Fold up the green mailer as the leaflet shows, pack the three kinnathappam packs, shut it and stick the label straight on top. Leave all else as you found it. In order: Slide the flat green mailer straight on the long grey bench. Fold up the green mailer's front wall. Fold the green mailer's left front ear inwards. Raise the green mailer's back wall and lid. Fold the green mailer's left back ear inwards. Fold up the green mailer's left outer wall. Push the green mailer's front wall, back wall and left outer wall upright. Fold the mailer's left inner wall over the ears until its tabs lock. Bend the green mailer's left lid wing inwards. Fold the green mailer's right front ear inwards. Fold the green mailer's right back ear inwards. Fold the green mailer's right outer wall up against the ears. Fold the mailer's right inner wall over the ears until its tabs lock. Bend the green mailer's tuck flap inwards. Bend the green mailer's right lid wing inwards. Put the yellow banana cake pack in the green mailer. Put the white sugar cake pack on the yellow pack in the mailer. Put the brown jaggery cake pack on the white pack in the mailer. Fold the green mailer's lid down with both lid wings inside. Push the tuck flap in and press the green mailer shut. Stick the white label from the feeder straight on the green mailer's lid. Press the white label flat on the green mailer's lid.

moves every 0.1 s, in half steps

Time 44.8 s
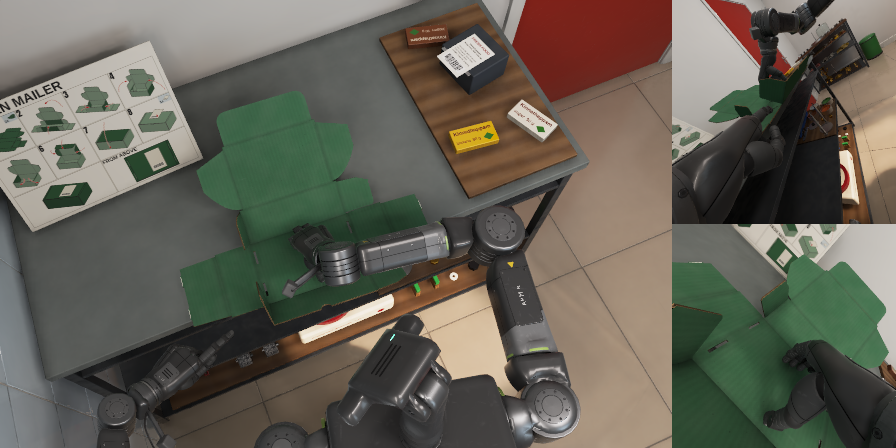C565 R474829380499600501445499584080t515500624i521594625m504596625r488595622l473595607e566788375 L420840326528590534440544433000t528417587i527357597m505460564r490462559l479462555e404781226

hold
hold
Rt499500501m500500501
Rt499500501
hold
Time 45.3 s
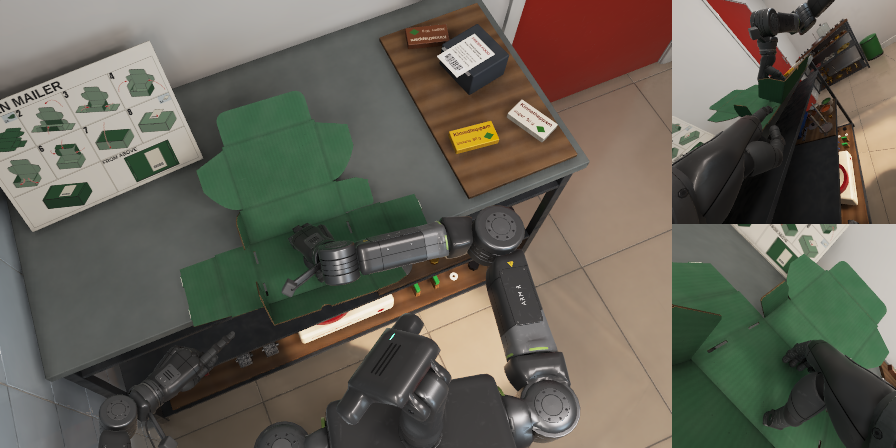C565 R474829380499600501445499584080t515500625i521594625m504595625r488595622l473595607e566788375 L420841326529590533440544433000t528417587i527357597m505460564r490462559l479462555e405782226

Rm500500501 L499500504
L497500505
hold
hold
Rt499499499m500500501 L504502501500498500500
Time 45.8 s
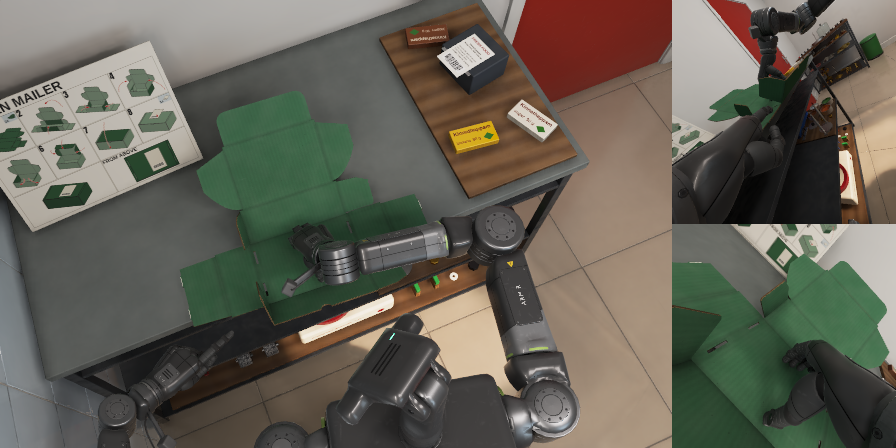C565 R474829380499600500445499584080t515500625i521594625m504595625r488595622l473595607e566788375 L419841326529590533440544433000t528417587i527357597m505460564r490462559l479462555e404782226

L517522502507488496500e513526480
L530544503514476490500e529562461
L538558504520468489500e544588449
L541558506520466489500e557602450
Rm500499501 L540552518516470490500e551604468
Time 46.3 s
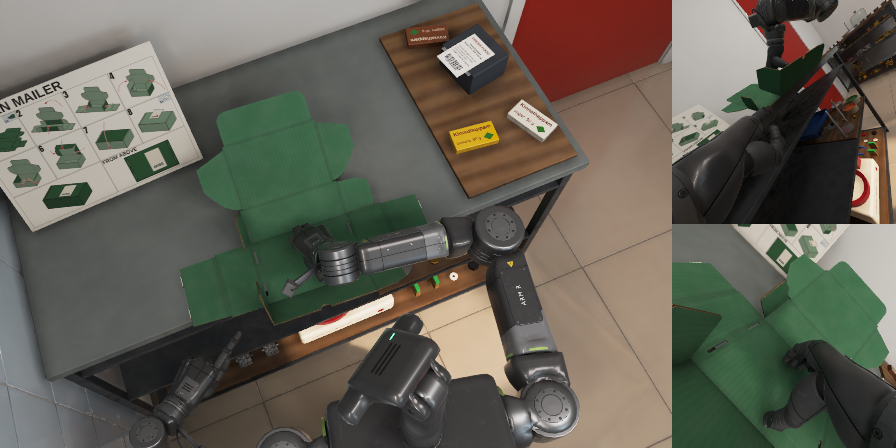C565 R474829380499600501445499584080t515499624i521594625m504595625r488595622l473595607e566788375 L427852328526582551460557428000t528417587i527357597m505460564r490462559l479462555e412797218

Re500508500 L533544539512476491500e531594494
L520530569507486494500e487572537
L509512589e453546566
L497474567e452502552
L491440527499500502500e469458516
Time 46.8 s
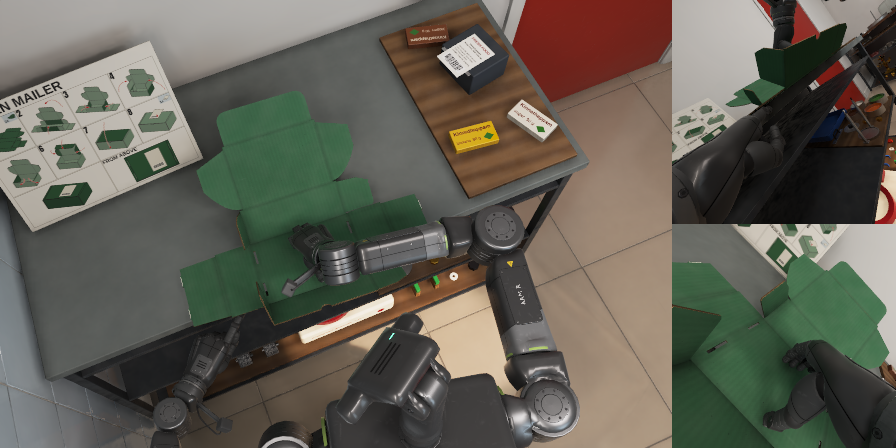C565 R474829380499600501445499584081t515498624i521594625m504594625r488595622l473595607e566788375 L429854343525579556468561428000t528417587i527357597m505460564r490462559l479462555e409812225

Rm500499501 L494422500491502506500
L501418496482504509500
L505424505474510513500i500497496
Rt500500501 L508432514471518514500i500494492e461400550
L505444528474526513500i501492489e461440564
